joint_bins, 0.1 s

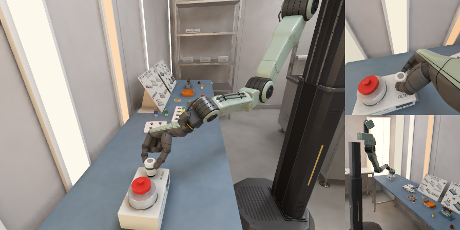R joints -43 32 66 -33 -58 97, 702 463 126, 34 51 -79, 84 -55 0, 19, tips 20 30 148, 20 83 150, 8 54 76, -14 52 68. Torso joints 758. Base. Camera 576 963 532, 8 -91 -41, -100 -7 -4

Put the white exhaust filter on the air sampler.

128 128 127 128 128 128 9 128 128 128 128 128 128 128 128 128 128 128 128 128 128 128 128
